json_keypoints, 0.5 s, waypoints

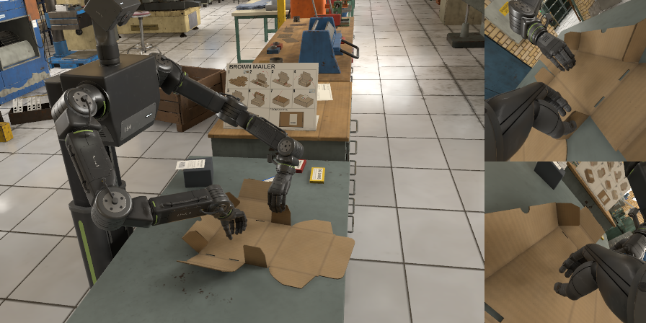R 441 -36 40, 9 -1 -100, -7 100 -1, 18, tips 13 24 104, 18 54 105, 3 55 105, -10 55 102, -23 57 92. L 534 124 64, 1 -1 -100, 14 99 -1, 17, tips 13 -24 104, 17 -54 106, 3 -54 105, -11 -54 102, -23 -56 92. Base. Camera 1020 -1177 900, -38 82 -43, 92 39 -6
{"right": {"points": [429.7, -35.0, 159.9, 442.0, -54.6, 40.7, 439.2, -16.9, 40.1], "thumb": [12.6, 24.0, 104.2], "index": [17.9, 54.4, 105.4], "middle": [3.0, 54.6, 104.9], "ring": [-10.4, 55.1, 101.8], "little": [-22.7, 56.7, 91.5]}, "left": {"points": [533.0, 124.9, 183.8, 536.8, 142.5, 63.7, 531.7, 105.5, 64.0], "thumb": [12.8, -24.2, 104.2], "index": [17.3, -54.1, 105.6], "middle": [3.2, -54.1, 105.3], "ring": [-10.7, -54.3, 101.9], "little": [-22.8, -56.3, 92.2]}, "base": [0.0, 0.0, 0.000]}

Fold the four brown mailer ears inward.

{"right": {"points": [426.2, 14.5, 132.5, 425.9, -4.4, 12.5, 425.4, 33.3, 12.5], "thumb": [12.8, 24.1, 104.2], "index": [17.8, 54.9, 105.4], "middle": [2.9, 54.8, 104.9], "ring": [-10.4, 55.2, 101.8], "little": [-22.8, 56.7, 91.5]}, "left": {"points": [534.8, 125.2, 184.2, 536.9, 143.5, 64.2, 531.9, 106.3, 64.3], "thumb": [12.4, -23.7, 104.2], "index": [17.3, -54.0, 105.6], "middle": [3.3, -54.0, 105.5], "ring": [-10.7, -54.2, 101.7], "little": [-22.7, -56.4, 92.2]}, "base": [-0.1, 0.0, 0.000]}
